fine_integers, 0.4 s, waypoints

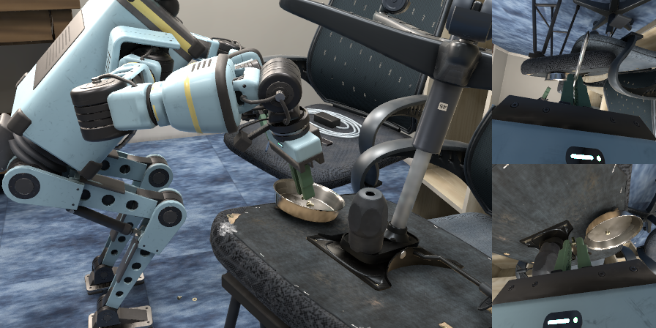R 335 -694 752, 28 1 -96, -12 99 -2, 12. L 423 -279 674, 4 -86 -50, 100 5 0, 4. Camera -22 -1484 1227, 27 86 -44, 96 -29 1
33506,-69421,75229,-1827,28554,-89,1172,42264,-27864,67416,15422,16163,-8823,434

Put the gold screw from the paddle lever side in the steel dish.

36484,-63018,73229,-1790,29917,-175,908,42270,-27854,67427,15255,16147,-8834,37
